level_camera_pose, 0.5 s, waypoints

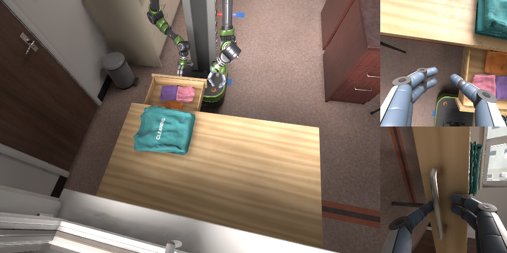R -226 1314 1078, -21 27 -94, -6 -96 -26, 27, tips 0 -24 146, 12 21 145, -12 20 145. L 40 1100 829, -8 94 -33, -98 -2 18, 24, tips 0 21 145, 12 -20 146, -12 -20 146. Base. Camera 2022, -10 89 44, 99 11 0
R443828520479527406494404474027t500500500i500500500m500500500 L510775457492594467402498518024t500500500i500500500m500500500 B500500500

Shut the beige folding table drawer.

R441829509479528406494404473033t500501500i500504503m500507503
